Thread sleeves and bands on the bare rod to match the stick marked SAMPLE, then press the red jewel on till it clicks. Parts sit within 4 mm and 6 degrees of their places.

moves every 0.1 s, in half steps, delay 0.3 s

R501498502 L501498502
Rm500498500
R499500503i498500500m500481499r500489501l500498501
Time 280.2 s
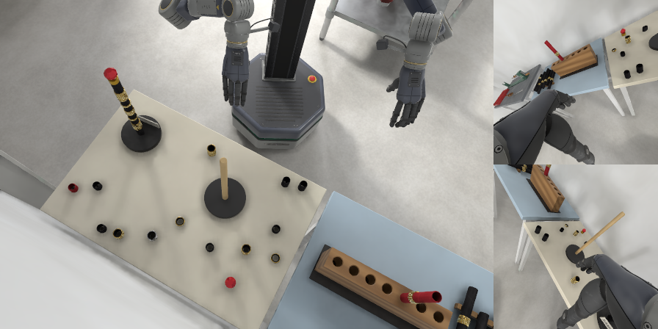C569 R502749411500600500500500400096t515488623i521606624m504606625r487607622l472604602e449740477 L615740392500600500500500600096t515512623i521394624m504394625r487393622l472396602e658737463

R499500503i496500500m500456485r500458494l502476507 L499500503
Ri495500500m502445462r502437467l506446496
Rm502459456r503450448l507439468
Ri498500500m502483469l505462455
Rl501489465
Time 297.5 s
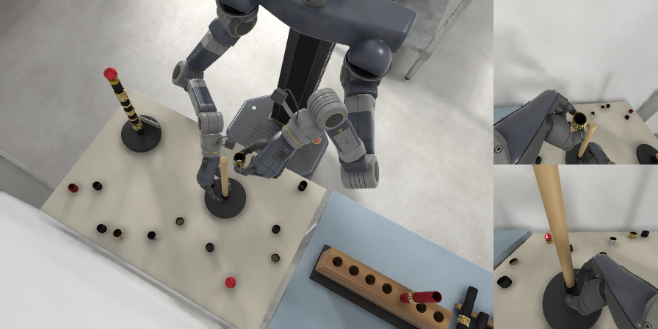C569 R490793338550577460437500422018t515524625i515569626m507545566r490542559l479540554e455788446 L503708333439576521532500595014t515473624i515433625m507455563r490457556l478458551e584735338

R499498503t500497500i500502500l501500502
R489494510t500496500i500504500r500500502
R478492519t500496500r500500502
R469490528l500500501
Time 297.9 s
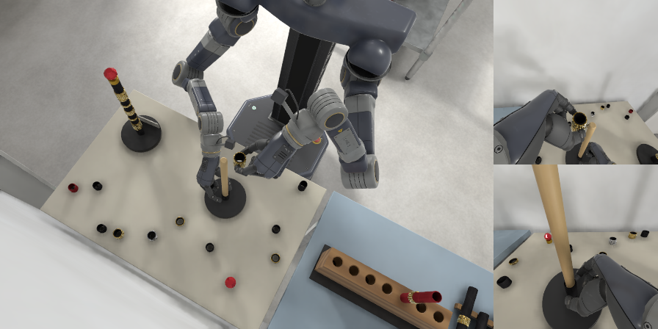C569 R490793338550577460437500422020t515522625i515572626m507543573r490539563l479538557e455788446 L503708333439576521532500595014t515473624i515433625m507455563r490457556l478458551e584735338

R464488535m500500501r500501501
R460482551l500501501e492504542
R460478564501502502500e494504552
R460470577e499504558
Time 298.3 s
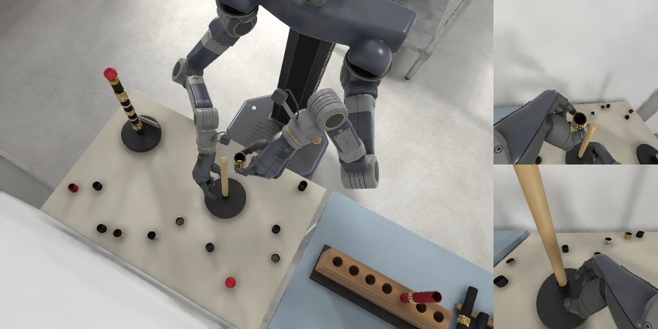C569 R486792342550577460437500422026t515518625i515576626m507543574r490539565l479538558e455789450 L503708333439576521532500595014t515473624i515433625m507455563r490457556l478458551e584735338

R458464587503498501500
R457460590
R457460590501496502500
R455464591501496502500
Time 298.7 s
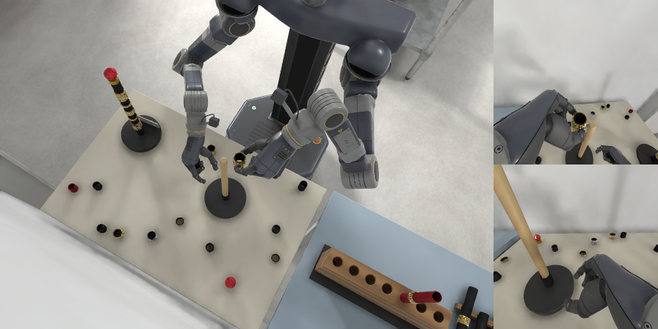C569 R475786358549577460437500423027t515518625i515576626m507543574r490540566l479539559e454791466 L503708334439576521532500595014t515473624i515433625m507455563r490457556l478458551e584735338

R453464590503496501500e500486560
R450466589504494503500e497480557
R447470588504494503500e502482555
R445472587503492501500e502484550
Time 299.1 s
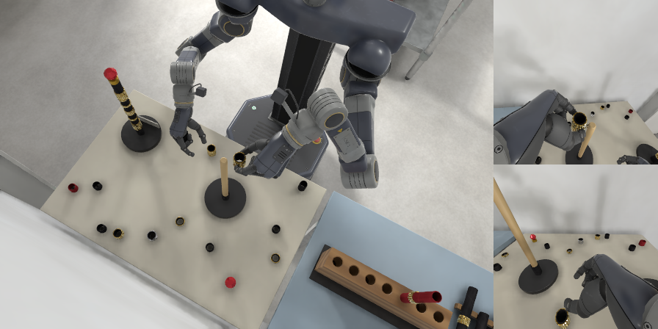C569 R465778378549578461438500421027t515518625i515576626m507543574r490540566l479539559e457790480 L503708334439576521532500595014t515473624i515433625m507455563r490457556l478458551e584735338

R439474585501492502500e502482546
R433480582501492502500e500480540
R429486579503490501500e495478536
R423494571503490501500e489476528
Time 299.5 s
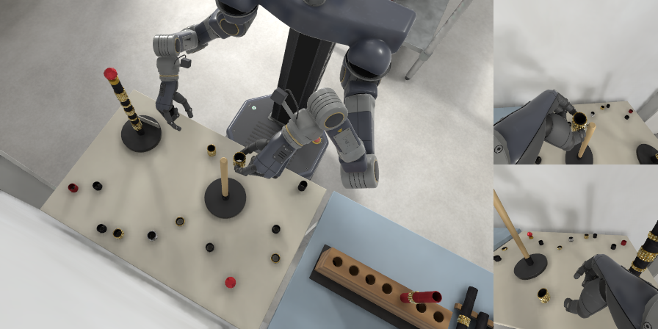C569 R453771397550579465442500419027t515518625i515576626m507543574r490540566l479539559e458787491 L503708334439576521532500595014t515473624i515433625m507455563r490457556l478458551e584735338

R416500561501490502500e484474521
R409508547501490502500e475472512
R405516529501492502500e467470501
R405524502
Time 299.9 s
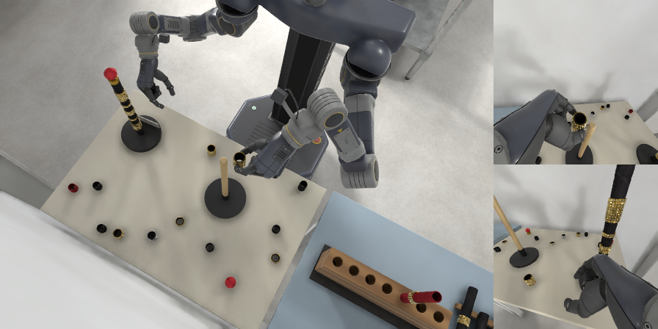C569 R437769414551580469448500415027t515518625i515576626m507543574r490540566l479539559e457782498 L503708334439576521532500595014t515473624i515433625m507455563r490457556l478458551e584735338

R408528476
R417530454500506500500
R426532436500510500500
R438530423500512500500e462482454
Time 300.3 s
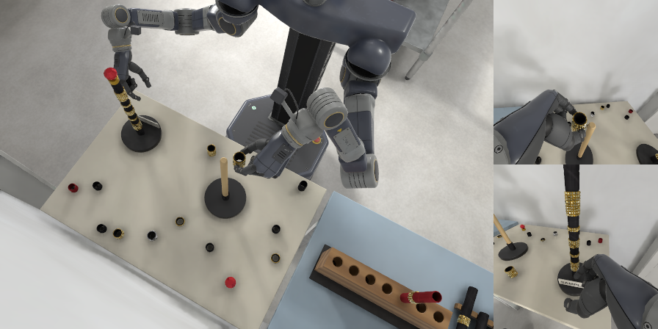C569 R418773419552580471452500412027t515518625i515576626m507543574r490540566l479539559e451777497 L502708334439576521532500595014t515473624i515433625m507455563r490457556l478458551e584735338

R447528415500514500500e467482451
R453528409498514501500e471486445
R459526407497516499500
R464524404499518498500
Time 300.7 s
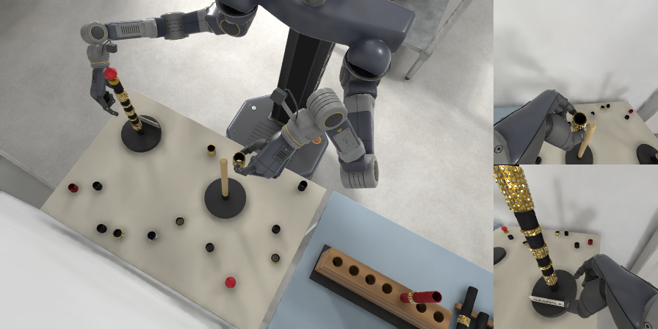C569 R399780403552579468447501415027t515518625i515576626m507543574r490540566l479539559e440771485 L502708334439577521532500595014t515473624i515433625m507455563r490457556l478458551e584735338

R468522402497518499500
R471522400497518499500
R474522401498518501500e486482431
R478520404498518501500e489478432
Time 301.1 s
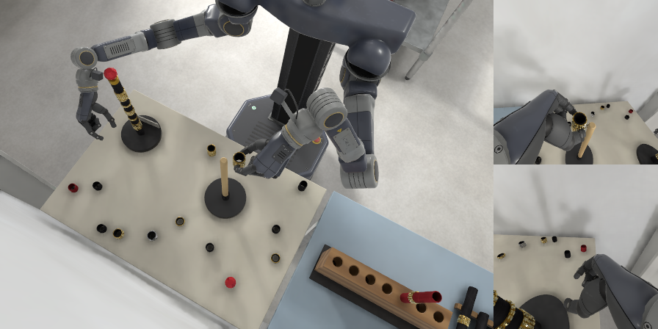C569 R390786385550578463439501421027t515518625i515576626m507543574r490540566l479539559e435769475 L502708334439577521532500595014t515473624i515433625m507455563r490457556l478458551e584735338

R481516411497518499500e493480432
R489512432497514499500
R495506458498508501500
R499500480
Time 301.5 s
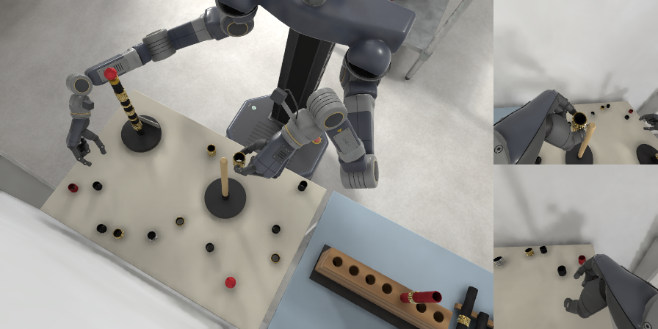C569 R383791364545577456429501429027t515518625i515576626m507543574r490540566l479539559e432765460 L502708334439577521532500595014t515473624i515433625m507455563r490457556l478458551e584735338

Lt500490497i502511497
R502498499500502500500
hold
hold
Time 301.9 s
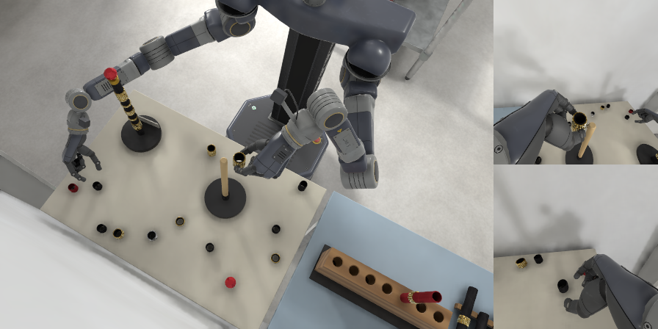C569 R381793353543576452425500434027t515518625i515576626m507543574r490540566l479539559e432763451 L502708334439577521532500595014t515473624i515433625m507455563r490457556l478458551e584735338

hold
hold
R505498502
R507496501 L504500500
hold
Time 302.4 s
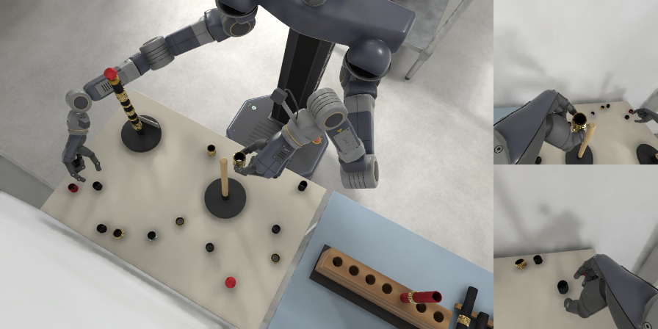C569 R381793353543576452425501434027t515518625i515576626m507543574r490540566l479539559e432763451 L502708334439577521532500595014t515474624i515434625m507455563r490457556l478458551e584735338

R503498501
hold
hold
R504504494t500502500i500498500 L492498506
R507512488 L480498510
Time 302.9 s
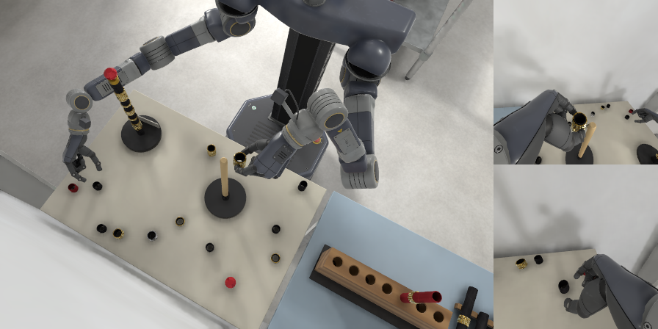C569 R381793353543576452425501434027t515518625i515576626m507543574r490540566l479539559e432763452 L503708333439577521532500595014t515474624i515434625m507455563r490457556l478458551e584735338

R512522479 L472500511
R515528471t500505500i500495500 L468500511
R513524476t500506500i500494500 L473500509
R510516484i500493500 L482500509
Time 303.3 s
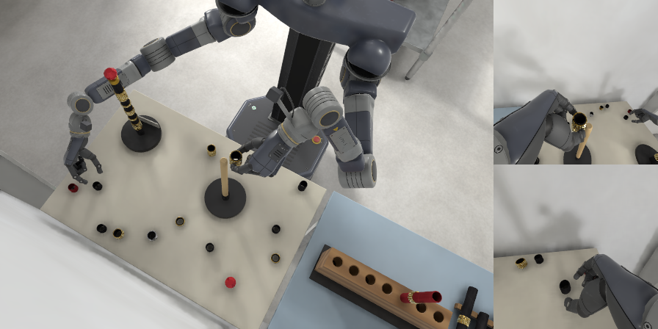C569 R382795351543576452425501434024t515519625i515574626m507543574r490540566l479539559e433764450 L499708335439577521532500595014t515474624i515434625m507455563r490457556l478458551e582735339

R505508493t500505500i500493500 L490502507
Rt500505500i500493500 L495504504
Rt500505500i500493500 L501508502
Rt500503499i500496499 L503512501
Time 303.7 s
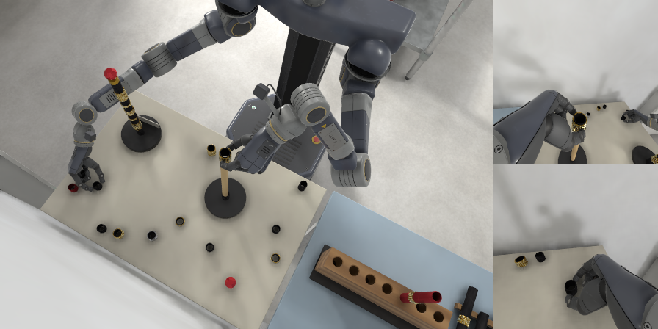C569 R384800346543576452425501434014t515525625i515566626m507543574r490540566l479539559e434765446 L493709337439577521532500595014t515474624i515434625m507455563r490457556l478458551e577733339

Rt500507498i501492497m500500498r500500499l500500499 L503516501
R503496501t501512497i502488496m500500497r500500497l500500497 L503524501
R503482501t501513496m500500497 L503542501
R504464503t501514496i502488496m500500497r500500497l501500497 L503560501t501490498i501510497e520546504
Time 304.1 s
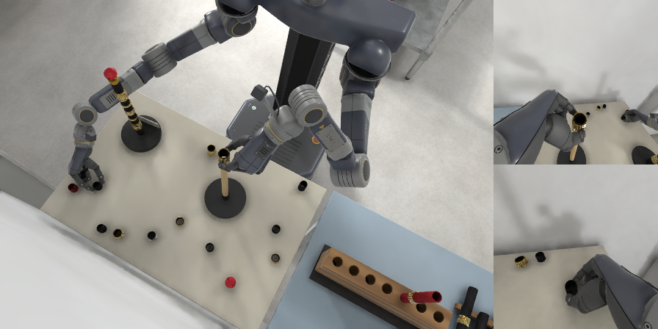C569 R384800346543576452425501434012t515526625i515564626m507543574r490540566l479539559e434765446 L493711337439577521532500595014t515474624i515434625m507455563r490457556l478458551e577735339

R507438505501496502500m500500497r500500497l501501498 L504582500e527564509
R511414508500490500500m500500497l501501498 L504600500e533582517
R515400513500488500500t501512497m500500497r500500497l500500498 L504608500
R520396515500486500500 L504608503
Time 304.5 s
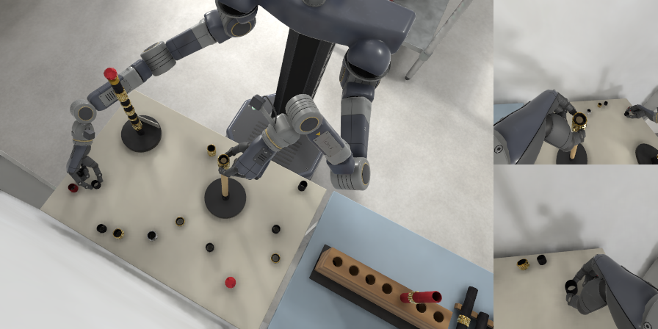C569 R384795346543576452425501434010t515528624i515563625m507544571r490540562l479539556e434764447 L493722337439577521532500595014t515474624i515434625m507455563r490457556l478458551e580743340

R523396515500484500500m500500497r500500497l500500498e480452505 L503606501
R526396516501484502500e480446505 L503606501
R528398517501486502500i502488497m500500497r499501498l500501498 L503606501
R534398515500486500500 L503602501e532564551
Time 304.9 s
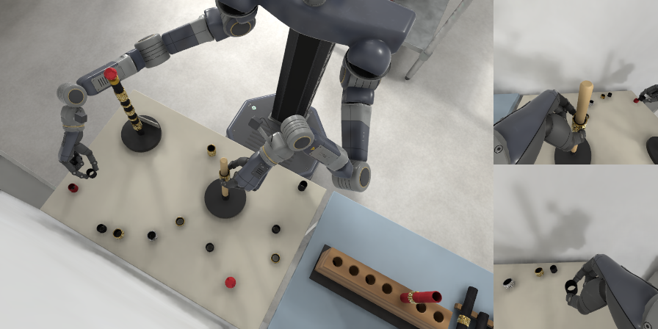C569 R388771349548577457433500426010t515528624i515563625m507544567r491540559l479540553e428754449 L493749337439576521532500595014t515474624i515434625m507455563r490457556l478458551e589766348

R536400514500486500500 L503588501
R537400513500486500500m500501498r500501499l500501499 L503572501
R544404512500488500500 L503554501
R552408510500490500500e495452498 L503538501
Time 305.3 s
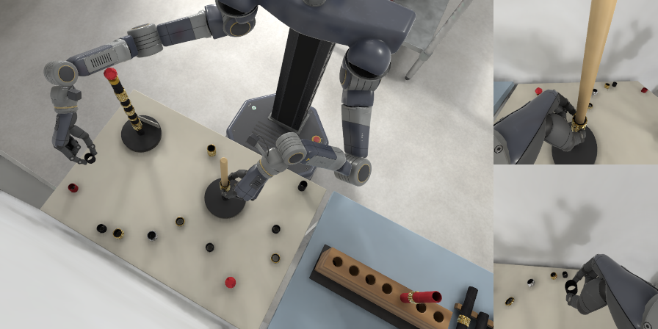C569 R394751352551577462440500420011t515528624i516563626m507544564r490541557l478541552e426746450 L493770337439576521533500595014t515474624i515434625m507455563r490457556l478458551e594778356

R563412507500492500500r500502499 L503522501
R572420505 L503514501t501492498i501507498
R582434500 Lt500497500i500502500
R592448493500502500500 Lt500501500i500499500
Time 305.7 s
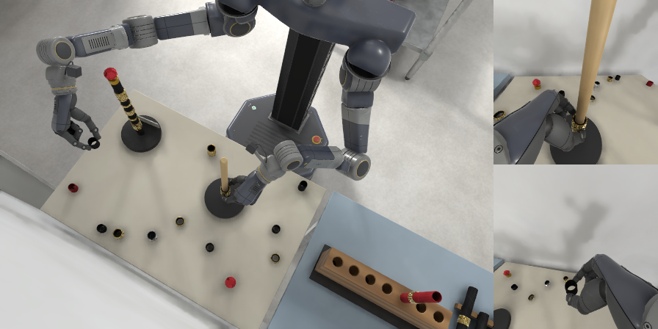C569 R404730355553578467447500415011t515528624i516563626m507545562r490542556l478542551e425735450 L493781337439576521532500595014t515474624i515434625m507455563r490457556l478458551e597786364

R599464489500504500500e499490498 Lt500502500i500498500
R603474488499506498500e500492496 L504498500t500500499i500501500
R605480487499508498500e501488493 L516496497t500501500i500499500
R606484484499508498500 L529492490t500506500i500495500m500500501r500500501l500500501
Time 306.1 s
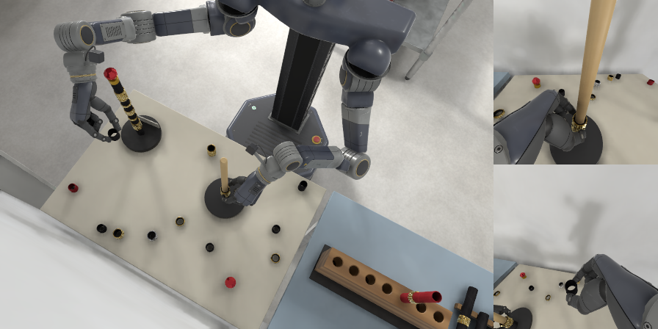C569 R423717354553578466447500415011t515528624i516563626m507545562r490543555l478542551e424730450 L493782337439577521532500595016t515475624i515432625m507455563r490457556l478458551e598787365

R606490484499506498500 L541490489t500509500i500490500m500501506r500500503l500502504e526500503
R606492484499506498500 L552492483500496500500m500502507r500501504l500501503
R606490484e509474469 L562500472500488500500t500504500m500501507r500502507l500501504
R607492486500504500500e512468465 L568506462500478500500m500500506
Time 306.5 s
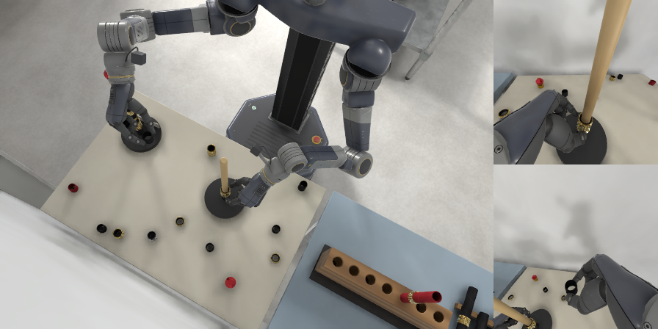C569 R449713350552577463441500419011t515528624i516563626m507545562r490543556l478542551e425727447 L499781335439576521532500595024t515480624i515427625m507456565r490457557l478459552e601787367

R601492488499504498500e516466461 L569514451500470500500r500500503l501502504
R590494489499504498500 L567520441500466500500r500500502
R566494490 L566520434500464500500l501501503
R541496493 L564520431500464500500e510508520
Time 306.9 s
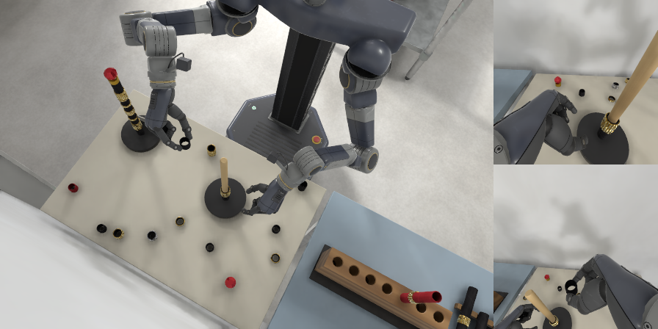C569 R469712346550577461439500421011t515528624i516563626m507545562r490543556l478542551e427722442 L511782327437576513520500598030t515484624i515422625m507457573r490459564l478460556e607790371

R520498499 L562522427500464500500r500501501e508504512
L562524427499464498500e503504510
L561526433499466498500e499504507
R499498503 L555526440500468500500e499502503
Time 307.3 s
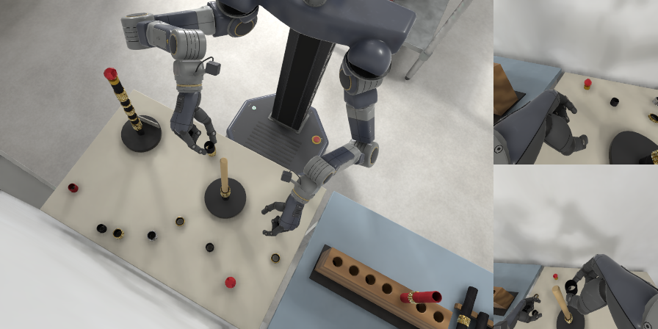C569 R482711344550577460438500422011t515528624i516563626m507545562r490543556l478542551e430717434 L527787309435576493489500599030t515484624i515422625m507457574r490459565l479461559e610794379

L541522456500476500500
R501498502500502500500 L523514473499486498500
L511506490499492498500
hold
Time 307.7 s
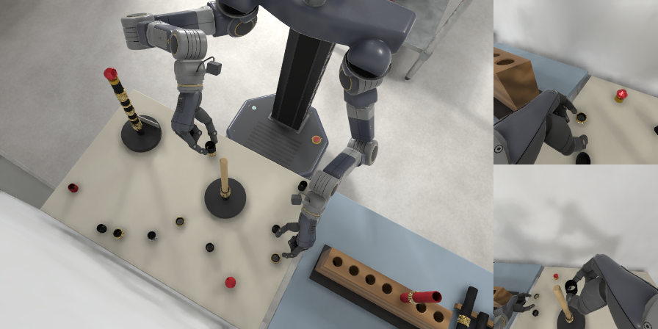C569 R482711344550577460438500422011t515528624i516563626m507545562r490543556l478542551e430717434 L539793295439576479467500594030t515484624i515422625m507457574r490460566l479461559e610794380

L499498503
hold
hold
hold
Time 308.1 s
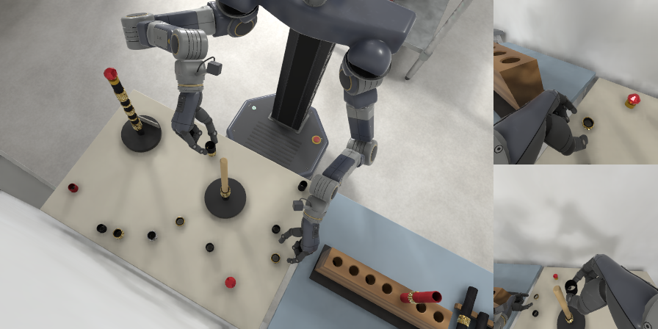C569 R482711344550577460437500422011t515528624i516563626m507545562r490543556l478542551e430717434 L540794293440577477464500593030t515484624i515422625m507457574r490460566l479461559e609794380

R500500504
L498498501
R499498503
L501498502
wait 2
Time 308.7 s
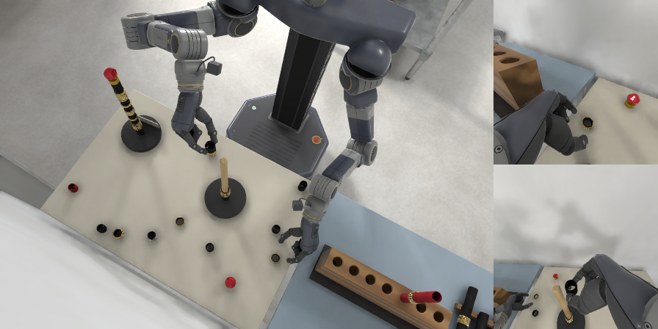C569 R482711344550577460437500422011t515528624i516563626m507545562r490543556l478542551e430717435 L540794293440577477464500593030t515484624i515422625m507457574r490460566l479461559e609794379

R511500495 L495506498t500498500i500502500
R521500488 L488514493t500493500i501507500m500500499r500499498l500500499
R529500481 L482524486t500498500i500502500m500500501r500499500l500500501
R532500480 L479530484t501494500i501506500m500500499r500500499l500500499
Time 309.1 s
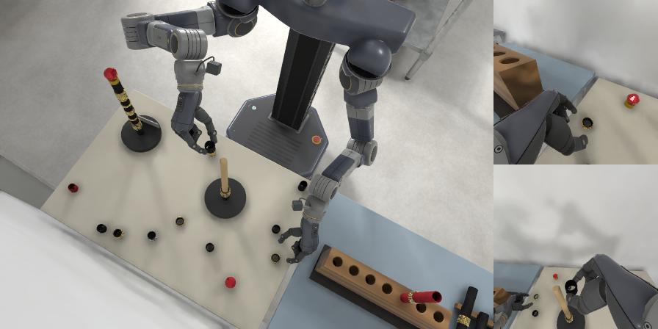C569 R482711344550577460437500422011t515528624i516563626m507545562r490543556l478542551e430717435 L540794293440577477464500593030t515484624i515422625m507457574r490460566l479461559e609794380

R527498482 L480526487t500497500i500504500m500500501r500500501l500500501
R521498488 L487516491
R513502494 L494506496t500497500i500504500r500500501
R506504499 Lt500497500i500504500
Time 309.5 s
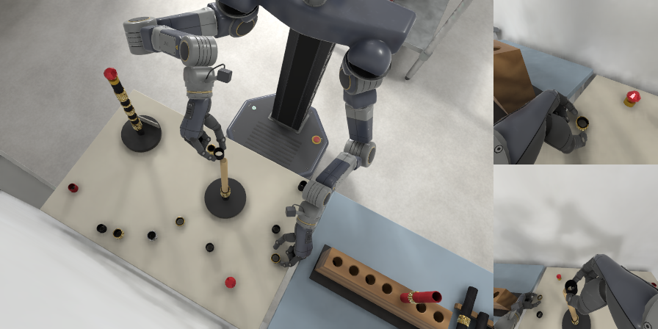C569 R488711340550577460437500422011t515528624i516563626m507545562r490543556l478542551e433715429 L536800290440577477464500593022t515479624i515428625m507457573r490460565l479461559e607794378

R501508502e497502504 Lt499497500i500504500
R501512502e495504507 Lt499496500i500504500
R501516502 Lt499499500i500502500
R501524502 L501500502t499496499i500503499l501500499
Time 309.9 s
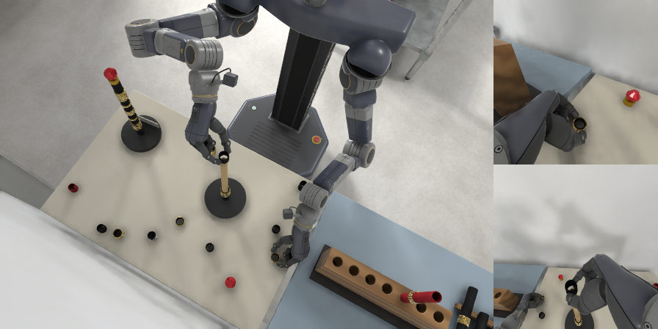C569 R490712338550577460437500422011t515528624i516563626m507545562r490543556l478542551e434715427 L534801289440577477464500593016t516476624i515433625m507457574r490460566l478461560e606794378

R501542502 L501488502t500492498i501507498m500500497r500500497l501500498
R501562502 L499470503500502500500t500489497i501510497l501500497
R501582502e486550513 L495442509498506501500t500493499i501507499m500500497r500500497e510480471
R499600503e486558518 L491422518500510500500t500497499i500504499m500500497r500500497l500500497e512472461
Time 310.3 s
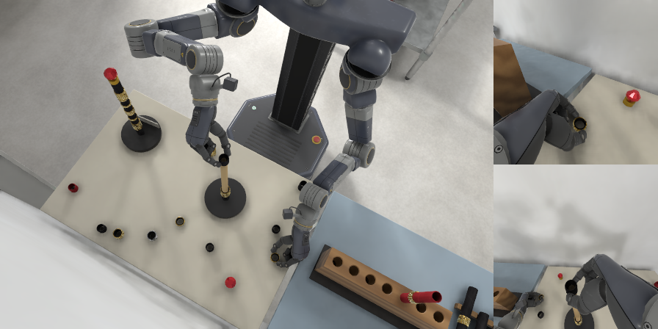C569 R490718338550577460437500422011t515528624i516563626m507545562r490543556l478542551e433718428 L534801289440577477464500593015t516475624i515434625m507457574r490460565l479461559e606794377

R500606504e489564519 L483412528500514500500t500497500m500500497r500500497e505468455
R502608504e494566519 L474410537500514500500m500500497l500499498e500466453
R501608502e497566517 L470412544500514500500r500499498e495462453
R501604502e500562518 L469414546500516500500i500503499m500499498l500499499
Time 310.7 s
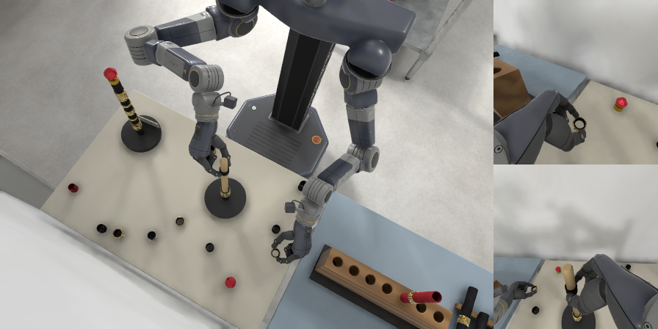C569 R490740338550577460437500422011t515528624i516563626m507545562r490543556l478542551e430731432 L532785293439577481470500596015t516475624i515434625m507457569r490460561l479461555e608789370

R502592504e503556516 L470416548500518500500t501494498i501504499l500499499
R502576504e506548513 L470416548502520499500t501496499i501503500r499499499
R501556502e505536511 L470414548500522500500t500496499
R501540502e504526507 L469414546500524500500t500496499i500505499
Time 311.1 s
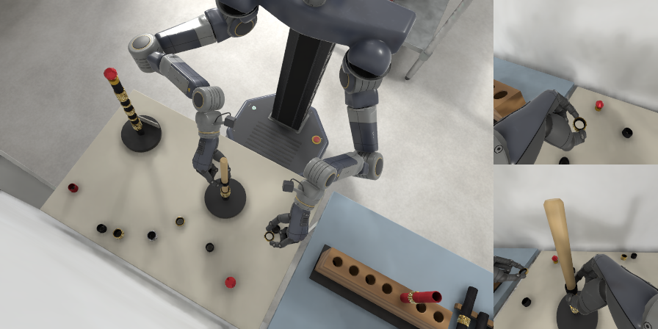C569 R490763338550576460437500422011t515528624i516563626m507545562r490543556l478542551e430745436 L525766303437577488482500598015t516475624i515434625m507456567r490459559l479460554e606780359

R501526502e501516506 L469414546500526500500t500494499i500507498m500500499l500500499
R501516502 L469416546500526500500i501508498m500500498r500499498
L468416544500526500500i501506499l500499498
R501502502t501509498i501490497 L466416545500526500500t500495499i501504499l501500499
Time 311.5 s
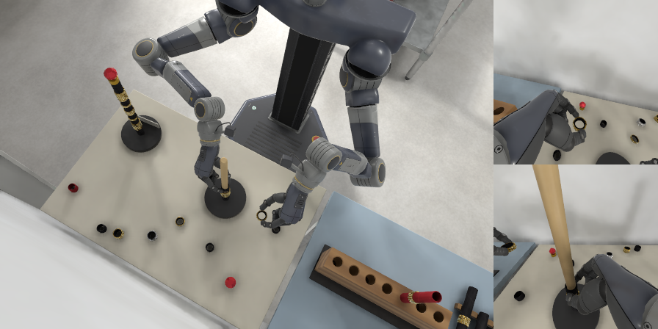C569 R490772338550576460437500422011t515528624i515563626m507545562r490543556l478542551e431750438 L519750312436577498497500600015t516475624i515434625m507456566r490458559l478459554e603771351

Rt500503499i500497499 L465414546500524500500r500500501l501500500
Rt500499500i500501500 L465416546501522502500t500496499m500500501l501501501e462432476
Rt500498500i500502500 L466422544501520502500i500504499
R500498504t500499500i501500500 L468430540501516502500m500500502l500500501
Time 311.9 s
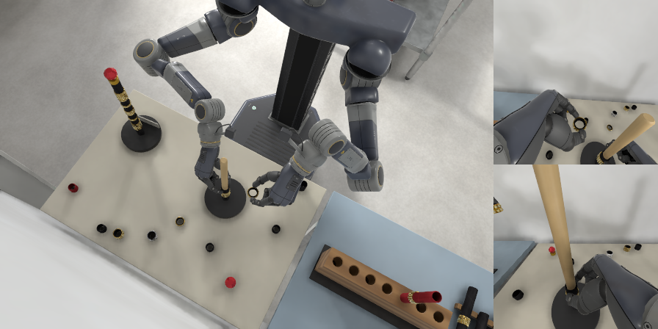C569 R490774338550577460437500422011t515528624i515564626m507545562r490543556l478542551e431752438 L511728324438577512519500598015t516475624i515434625m507456565r490458557l479459552e593753342

R490496512t500499500i500501500 L476450529501510502500
R478492519t500494500i500508500m500500502r500499501l500499501 L485470519498506501500
R468490527t500491500i500512499m500499506r500499502 L494484510
R461492530500504500500t500493500i500509499m500498507r500498506l501498505e486496545
